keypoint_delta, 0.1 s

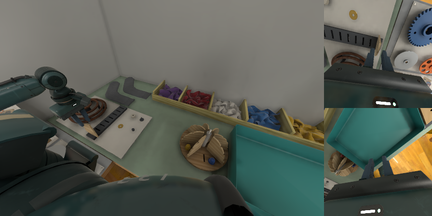R 466 223 59, -1 100 -1, 56 0 -83, 24. L -348 372 312, 0 100 0, -44 0 -90, 20. Base. Head 26 43. Camera 1324, 0 68 73, 100 0 0

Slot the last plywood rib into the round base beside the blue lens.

R500500500 L500517500500500500500500500 B500500500 E500499
